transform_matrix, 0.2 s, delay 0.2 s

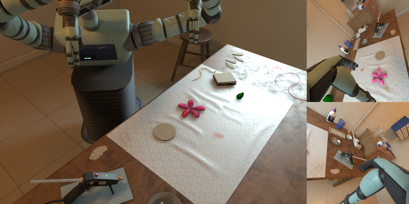R 541 22 283, 0 0 -100, 100 0 0, 81, tips 13 -10 103, 18 89 104, 3 90 105. L 395 389 266, 0 0 -100, -100 0 0, 81, tips 13 7 104, 18 -87 105, 3 -88 105. Camera 1184 210 650, -75 4 -66, 6 100 0
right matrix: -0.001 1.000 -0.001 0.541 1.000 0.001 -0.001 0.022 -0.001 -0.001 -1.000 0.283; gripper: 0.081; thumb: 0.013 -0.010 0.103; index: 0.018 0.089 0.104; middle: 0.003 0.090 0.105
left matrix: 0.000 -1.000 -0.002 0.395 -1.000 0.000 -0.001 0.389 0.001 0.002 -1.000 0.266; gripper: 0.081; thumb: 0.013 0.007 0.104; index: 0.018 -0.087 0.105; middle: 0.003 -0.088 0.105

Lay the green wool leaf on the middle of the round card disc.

right matrix: -0.001 1.000 -0.001 0.541 1.000 0.001 -0.001 0.023 -0.001 -0.001 -1.000 0.283
left matrix: 0.041 -0.999 -0.004 0.400 -0.999 -0.041 -0.004 0.435 0.004 0.004 -1.000 0.189; gripper: 0.073; thumb: 0.013 -0.001 0.106; index: 0.018 -0.083 0.106; middle: 0.003 -0.086 0.106
